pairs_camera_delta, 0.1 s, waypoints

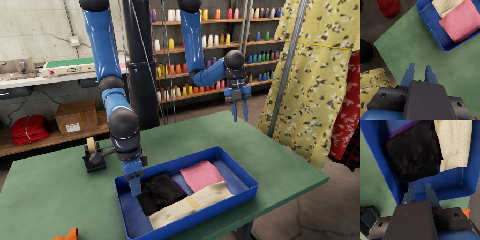R -139 206 612, 3 89 46, 42 41 -81, 30. L 241 -7 785, 16 97 16, -91 9 40, 30. Base. Camera 548, -1 -87 -49

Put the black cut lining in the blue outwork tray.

R: position x=+5 y=+7 z=-2 grip=-5 | L: position x=+0 y=+0 z=+1 rotation rx=+0.0 ry=+0.9 rz=+0.0 | base forward=+1 left=+0 turn_left=+0.0
